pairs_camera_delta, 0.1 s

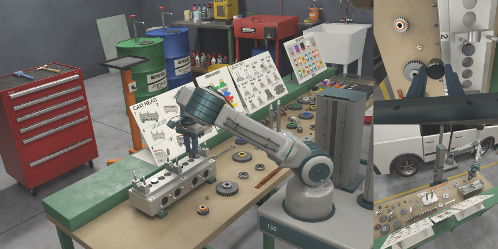R 20 103 1513, 9 91 40, -72 -22 66, 28. Base. Camera 906, -9 -91 -40

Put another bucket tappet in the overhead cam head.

position x=-57 y=+4 z=-30 rotation rx=-0.2 ry=-0.1 rz=+0.1 grip=-28 | base forward=+0 left=+0 turn_left=+0.0
